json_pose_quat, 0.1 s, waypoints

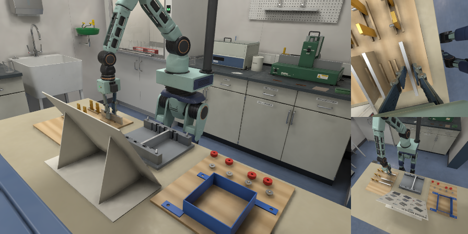R 442 -89 44, 0 0 -100, -100 2 0, 24. Base. Camera 1093 862 521, -71 -58 -40, -64 77 3
{"arm": {"position": [0.442, -0.089, 0.044], "rotation": [0.000, 0.701, -0.713, 0.003], "gripper": 0.024}, "base": [0.000, 0.000, 0.000]}

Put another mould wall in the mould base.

{"arm": {"position": [0.443, -0.089, 0.044], "gripper": 0.000}, "base": [-0.001, 0.000, 0.000]}
